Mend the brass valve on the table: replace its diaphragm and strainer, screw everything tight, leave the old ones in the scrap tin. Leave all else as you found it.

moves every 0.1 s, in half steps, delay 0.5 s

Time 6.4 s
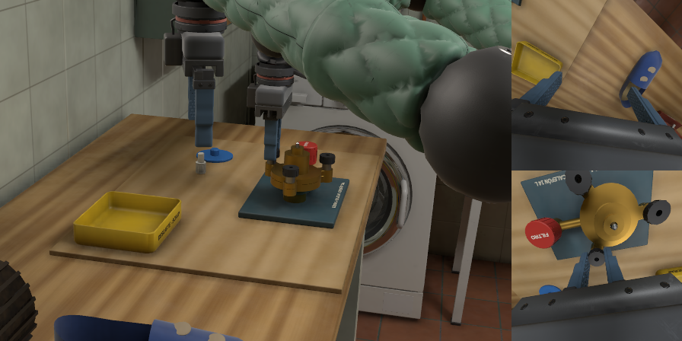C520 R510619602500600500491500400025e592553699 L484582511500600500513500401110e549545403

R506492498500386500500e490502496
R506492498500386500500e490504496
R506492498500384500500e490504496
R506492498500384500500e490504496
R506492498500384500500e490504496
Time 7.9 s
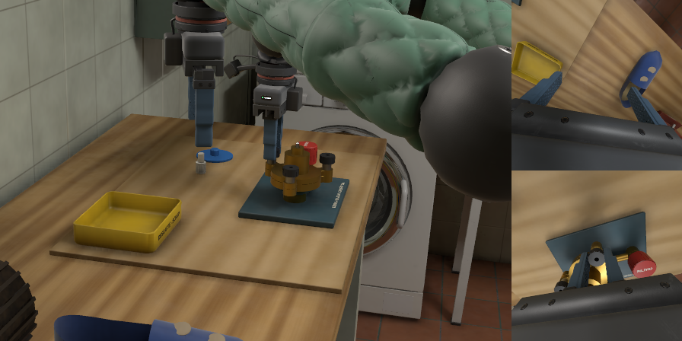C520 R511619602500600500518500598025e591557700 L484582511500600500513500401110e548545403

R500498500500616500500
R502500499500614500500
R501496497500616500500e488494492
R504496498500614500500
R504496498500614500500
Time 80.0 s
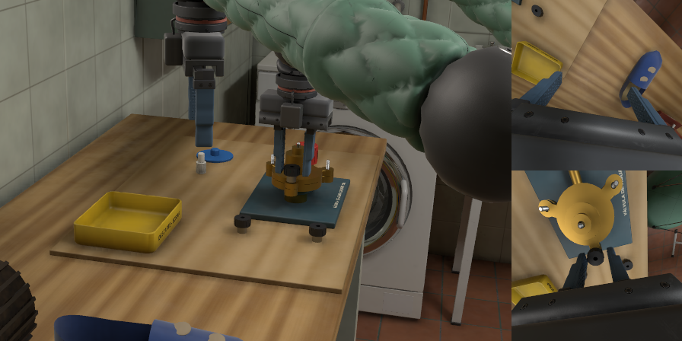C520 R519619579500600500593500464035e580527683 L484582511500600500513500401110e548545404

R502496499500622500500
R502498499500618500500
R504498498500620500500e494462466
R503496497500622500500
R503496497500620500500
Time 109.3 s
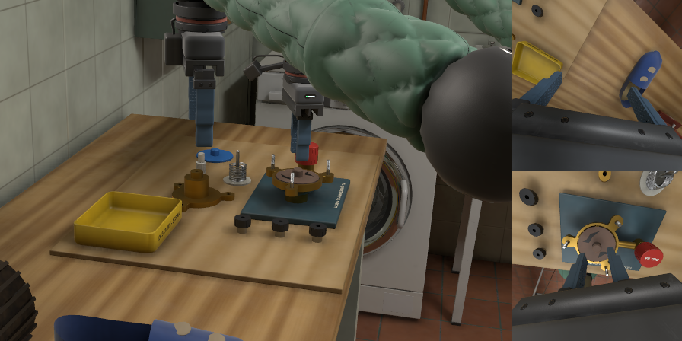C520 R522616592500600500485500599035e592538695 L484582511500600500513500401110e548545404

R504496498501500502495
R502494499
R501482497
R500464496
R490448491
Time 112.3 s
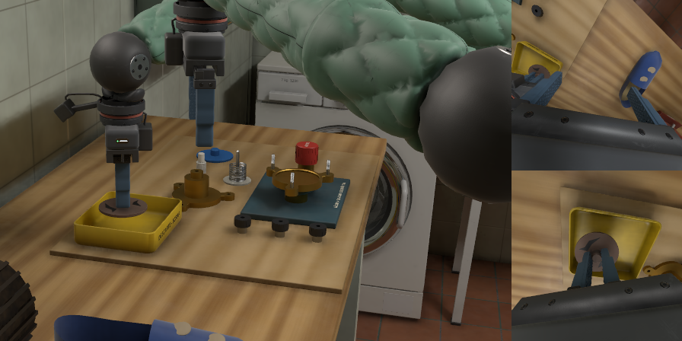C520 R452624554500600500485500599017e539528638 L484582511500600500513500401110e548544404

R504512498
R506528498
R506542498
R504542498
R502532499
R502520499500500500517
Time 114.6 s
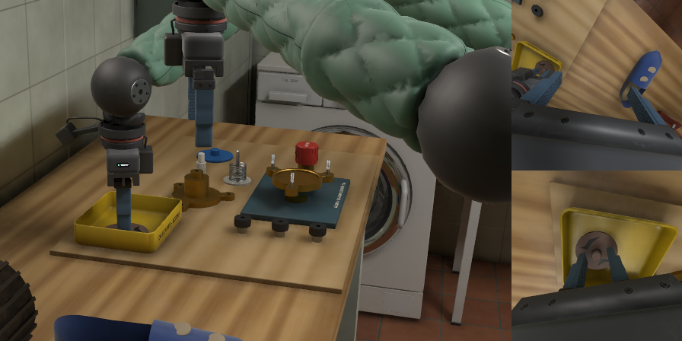C520 R453632554500600500485500599034e538532638 L484582511500600500513500401110e548544404

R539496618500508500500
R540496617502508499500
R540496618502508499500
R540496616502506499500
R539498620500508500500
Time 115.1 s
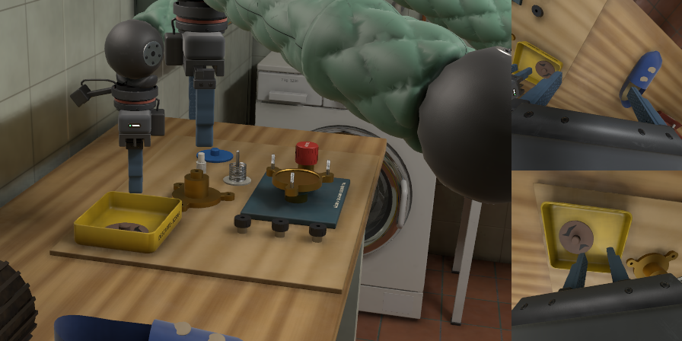C520 R457621567500600500490500599034e547527650 L484582511500600500513500401110e548544404

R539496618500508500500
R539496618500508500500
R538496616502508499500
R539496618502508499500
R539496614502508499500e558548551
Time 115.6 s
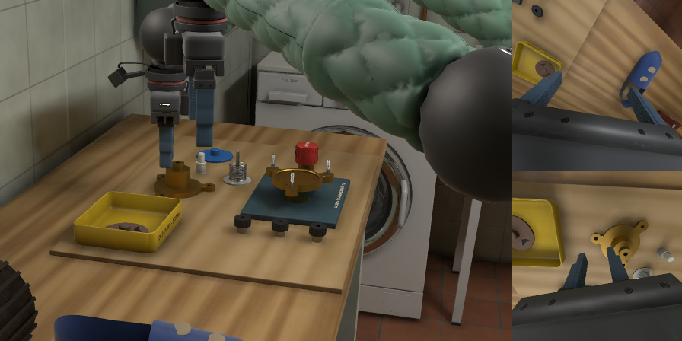C520 R466621598500600500496500600034e564531673 L484582511500600500513500401110e548545403

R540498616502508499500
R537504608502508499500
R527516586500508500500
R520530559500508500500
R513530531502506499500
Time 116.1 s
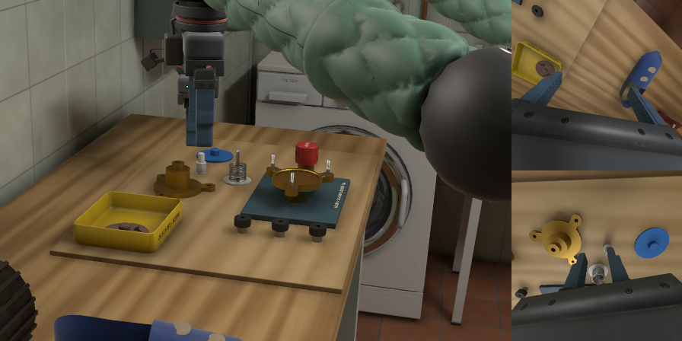C520 R475622626500600499503501600034e584540691 L484582511500600500513500401110e548545403

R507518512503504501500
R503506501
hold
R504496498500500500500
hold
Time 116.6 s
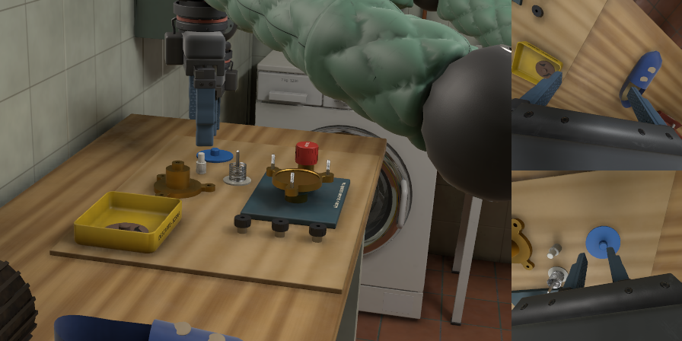C520 R483626653500600499511501599034e600554703 L484582511500600500513500401110e549545403

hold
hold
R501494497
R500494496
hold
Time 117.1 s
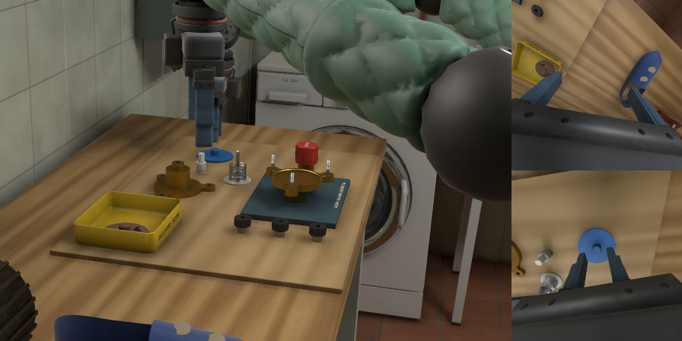C520 R484629655500600500513500599034e601555704 L484582511500600500513500401110e548545403

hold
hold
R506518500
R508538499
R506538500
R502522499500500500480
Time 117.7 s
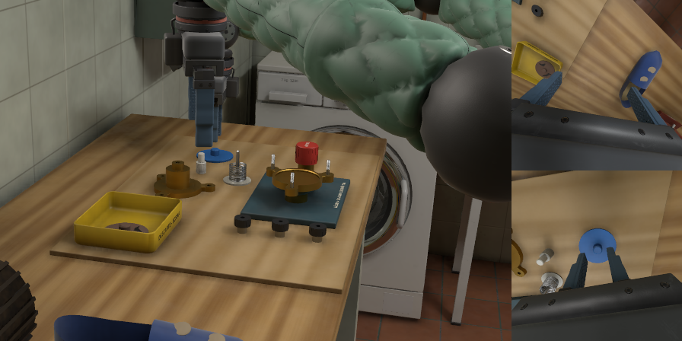C520 R484628655500600500513500599034e600555703 L484582511500600500513500401110e548545403

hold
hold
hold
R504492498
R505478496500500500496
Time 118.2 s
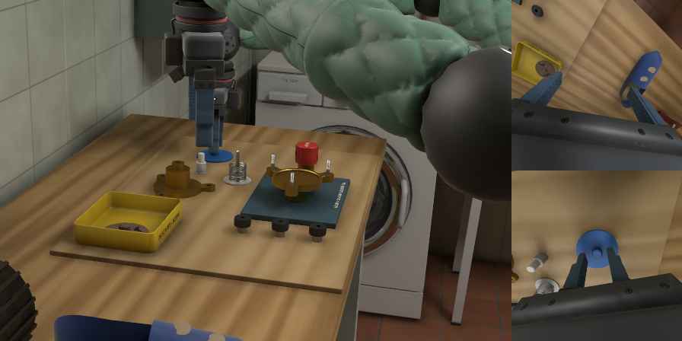C520 R484635655500600500512500599034e600556704 L484582511500600500513500401110e548545403

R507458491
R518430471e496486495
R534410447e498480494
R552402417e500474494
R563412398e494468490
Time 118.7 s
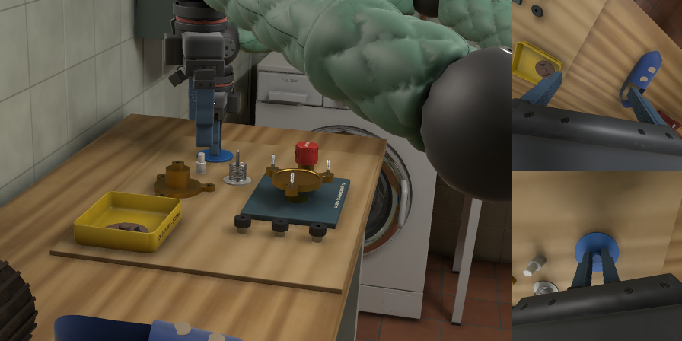C520 R484636655500600500513500599017e600556704 L484582511500600500513500401110e548545403

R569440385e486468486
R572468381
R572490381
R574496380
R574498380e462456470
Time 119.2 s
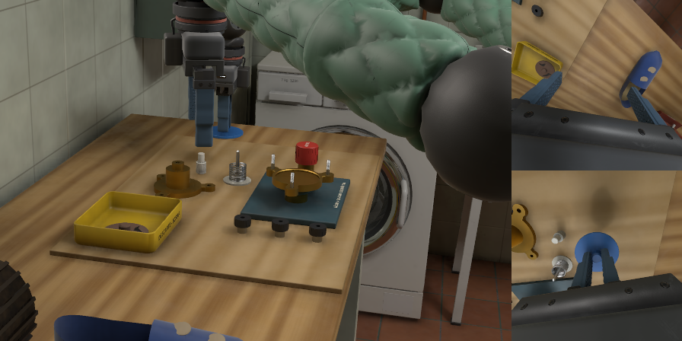C520 R490619645499600500513500599017e603554704 L484582511500600500513500401110e549545403

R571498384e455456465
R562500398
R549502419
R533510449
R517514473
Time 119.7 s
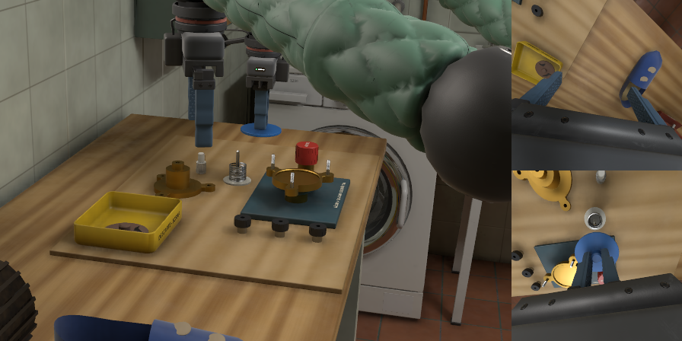C520 R507611616500600501513500599017e601546701 L484582511500600500513500401110e548545403

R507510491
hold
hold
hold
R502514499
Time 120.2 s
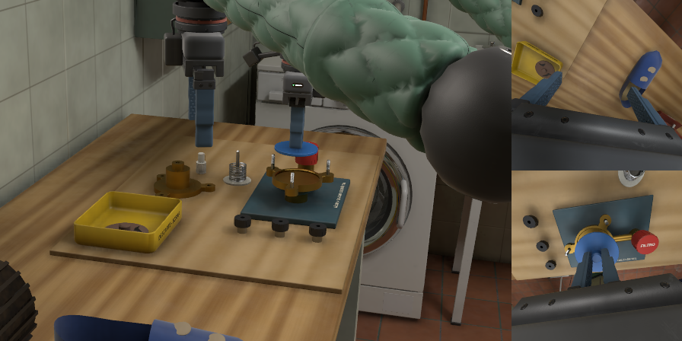C520 R521612593500600500513500599017e594536695 L484582511500600500513500401110e548545404

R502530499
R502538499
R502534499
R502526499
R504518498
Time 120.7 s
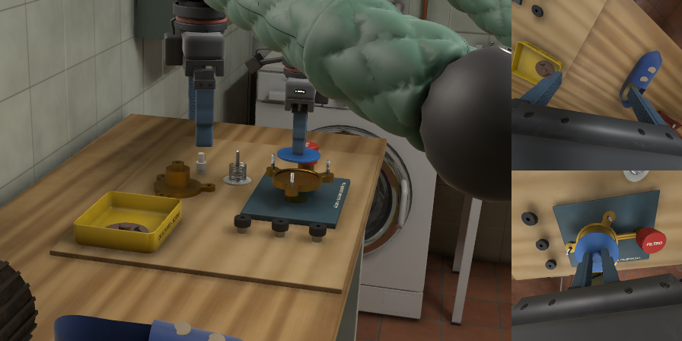C520 R521614592500600500512500599017e593536694 L484582511500600500513500401110e548545404

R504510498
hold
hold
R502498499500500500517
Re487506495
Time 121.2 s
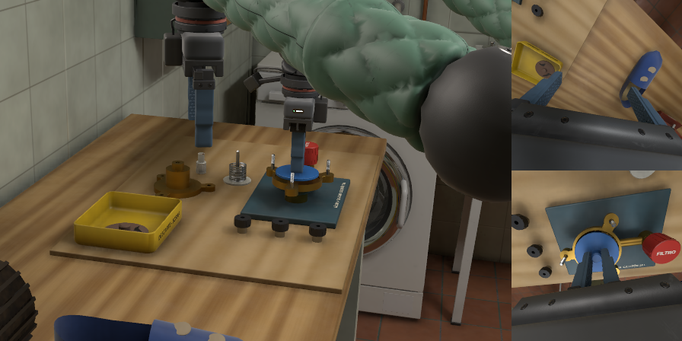C520 R521622592500600500513500599017e591538694 L484582511500600500513500401110e548545404

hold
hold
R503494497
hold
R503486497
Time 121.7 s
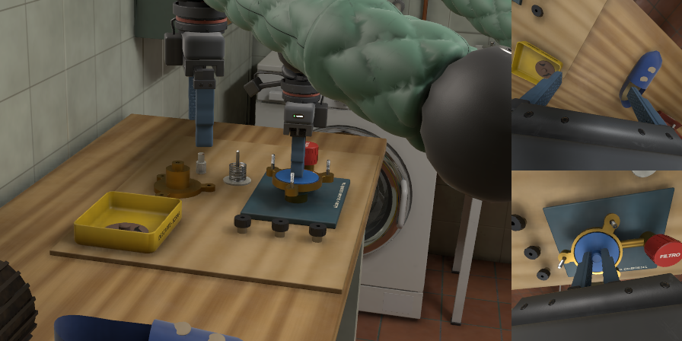C520 R521624592500600500513500599025e590538694 L484582511500600500513500401110e548545404

R502472499
R494458507
R481450523
R462458544500500500496
R440476569
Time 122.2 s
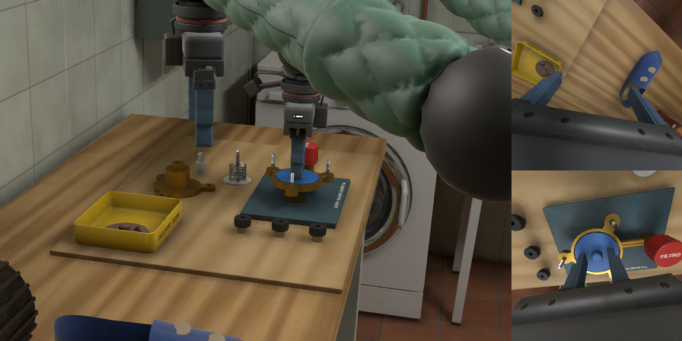C520 R521624592500600500513500599034e590539694 L484582511500600500513500401110e548545404

R425494585e501524508
R417498593e495522504
R425500585e489516500
R440502569
R464506543
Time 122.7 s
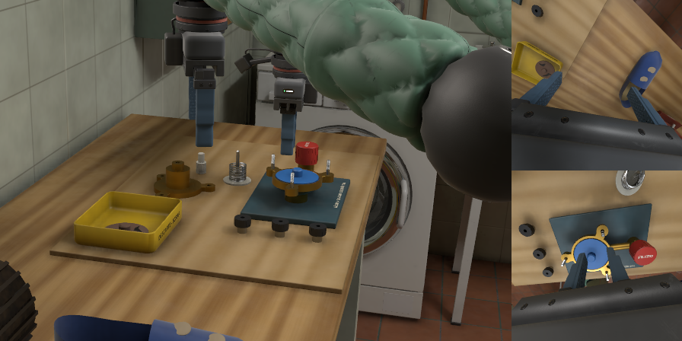C520 R515614599500600500512500599034e594538696 L484582511500600500513500401110e548545404

R482510520
R497510503
R502506499
hold
hold
